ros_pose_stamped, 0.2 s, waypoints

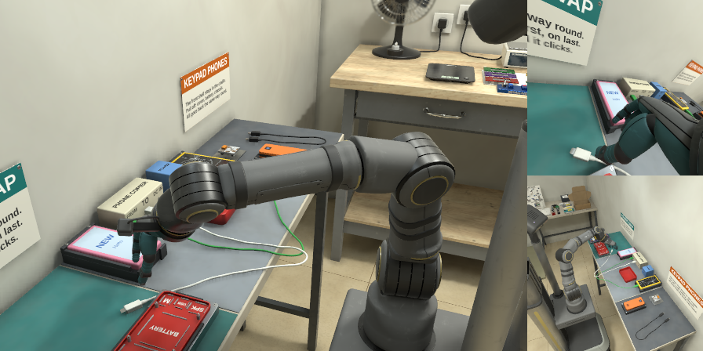R 453 256 909, 25 22 -94, 68 -73 0, 29, tips 13 11 104, 13 68 106, 5 37 62. Base. Camera 68 742 1377, 31 -83 -46, -94 -35 0
pose: {position: {x: 0.4526, y: 0.2561, z: 0.9085}, orientation: {x: -0.917, y: -0.360, z: -0.158, w: 0.061}}
gripper: {position: 0.0292}
thumb: {thumb_x: 0.0126, thumb_y: 0.0105, thumb_z: 0.1043}
index: {index_x: 0.0130, index_y: 0.0681, index_z: 0.1056}
middle: {middle_x: 0.0050, middle_y: 0.0366, middle_z: 0.0620}
base: {forward: 0.0000, left: 0.0000, turn_left: 0.000}

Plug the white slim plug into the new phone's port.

pose: {position: {x: 0.4375, y: 0.2911, z: 0.9065}, orientation: {x: -0.885, y: -0.438, z: -0.142, w: 0.071}}
gripper: {position: 0.0295}
thumb: {thumb_x: 0.0129, thumb_y: 0.0100, thumb_z: 0.1043}
index: {index_x: 0.0130, index_y: 0.0683, index_z: 0.1056}
middle: {middle_x: 0.0050, middle_y: 0.0366, middle_z: 0.0622}
base: {forward: -0.0001, left: -0.0001, turn_left: 0.000}
